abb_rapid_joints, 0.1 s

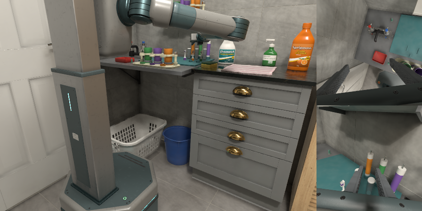R joints 72 51 -80 104 -146 23 46, 782 -154 1003, 76 57 -30, 60 -80 0, 39. L joints 158 28 -128 95 130 -103 70, 497 262 1335, 7 31 -95, 42 -87 -25, 128. Torso joints 668. Base. Camera -654 -836 1093, 76 55 -35, 58 -81 -1
T_ROB_R: MoveAbsJ [72.3,50.7,-80.5,104.5,-145.5,22.6,46.3], vmax, fine, tool0;
T_ROB_R: g_MoveTo 38.6;
T_ROB_L: MoveAbsJ [158.4,27.9,-127.8,94.9,130.2,-102.8,69.7], vmax, fine, tool0;
T_ROB_L: g_MoveTo 128.0;
Set_torso [667.6];
Set_base [0.0,0.0,0.0];

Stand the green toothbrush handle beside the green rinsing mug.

T_ROB_R: MoveAbsJ [64.6,47.1,-70.3,98.2,-150.7,23.7,45.5], vmax, fine, tool0;
T_ROB_L: MoveAbsJ [158.4,27.8,-127.8,94.7,130.2,-103.0,69.5], vmax, fine, tool0;
Set_torso [666.0];
